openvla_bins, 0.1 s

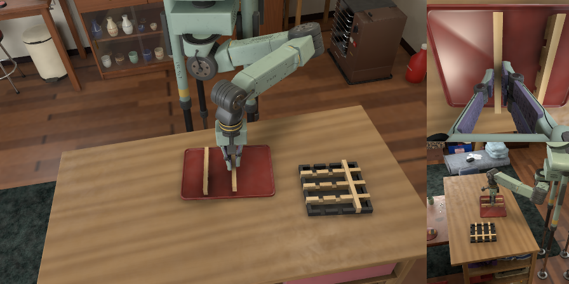R 59 56 1131, 8 69 72, -100 5 7, 11. Base. Camera 906, -8 -69 -72

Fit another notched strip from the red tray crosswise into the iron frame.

128 123 123 128 128 128 0 128 128 128
